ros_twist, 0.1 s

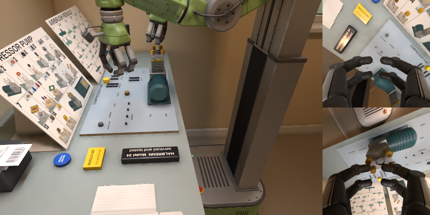R 371 -45 1018, 17 -8 -98, 31 95 -3, 20, tips 19 -18 131, 18 18 131, -18 17 130, -18 -17 130. L 490 239 1012, 0 0 -100, 65 -76 0, 15, tips 19 15 131, 18 -16 131, -18 -15 130, -18 15 130. Base. Camera 389 846 1278, -4 -83 -55, -100 5 0

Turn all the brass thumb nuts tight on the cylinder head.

right_twist: {linear: {x: 0.039, y: 0.091, z: 0.001}, angular: {x: 0.15, y: -0.02, z: 1.99}}
right_gripper: {position: 0.020}
right_thumb: {thumb_x: 0.000, thumb_y: 0.000, thumb_z: 0.000}
right_index: {index_x: 0.000, index_y: 0.000, index_z: 0.000}
right_middle: {middle_x: 0.000, middle_y: 0.000, middle_z: 0.000}
right_ring: {ring_x: 0.000, ring_y: 0.000, ring_z: 0.000}
left_twist: {linear: {x: 0.000, y: 0.000, z: 0.000}, angular: {x: 0.00, y: 0.00, z: 0.00}}
left_gripper: {position: 0.015}
left_thumb: {thumb_x: 0.000, thumb_y: 0.000, thumb_z: 0.000}
left_index: {index_x: 0.000, index_y: 0.000, index_z: 0.000}
left_middle: {middle_x: 0.000, middle_y: 0.000, middle_z: 0.000}
left_ring: {ring_x: 0.000, ring_y: 0.000, ring_z: 0.000}
cmd_vel: {linear: {x: 0.000, y: 0.000}, angular: {z: 0.00}}
